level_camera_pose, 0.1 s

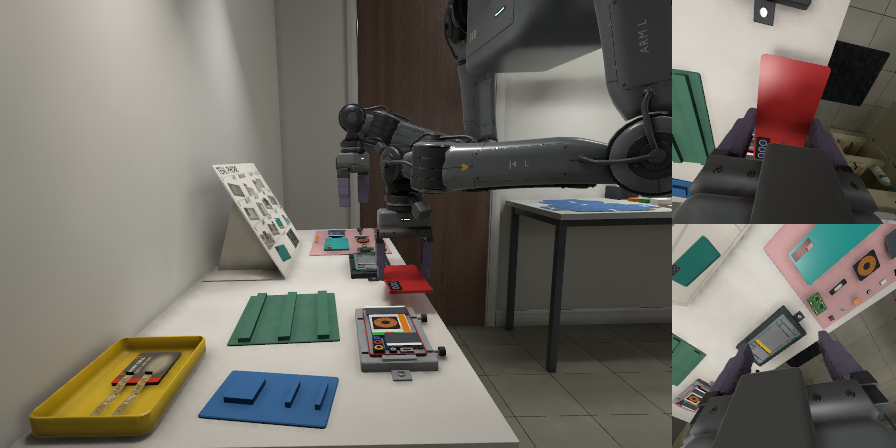R 46 110 1026, 0 100 0, 50 0 87, 94. L 124 221 726, 0 100 0, 100 0 0, 75. Base. Camera 273, 0 17 99, 100 3 0
R511528506500600500550500587094 L531555431500600500600500500075 B500500500

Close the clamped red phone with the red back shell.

R512528506 L528554420500600500600500500069
